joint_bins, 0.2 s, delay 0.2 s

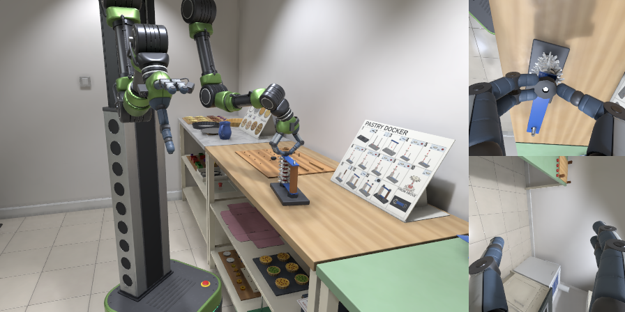R joints 35 9 121 0 -106 -1, 533 -537 375, 74 -50 -45, 37 -25 89, 126, tips 0 -75 146, 12 74 147, -12 74 147. L joints -20 10 89 -35 -82 -116, 551 117 149, -2 -1 -100, 71 70 -2, 22, tips 0 20 129, 12 -19 131, -12 -19 130. Torso joints 824. Base. Camera 966 -1069 482, -46 85 -26, 88 48 1

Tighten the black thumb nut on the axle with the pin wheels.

128 128 128 128 128 128 255 128 128 128 128 128 128 128 128 128 132 126 130 148 135 96 13 128 128 128 128 129 128 128 128 128 128 128 128 128
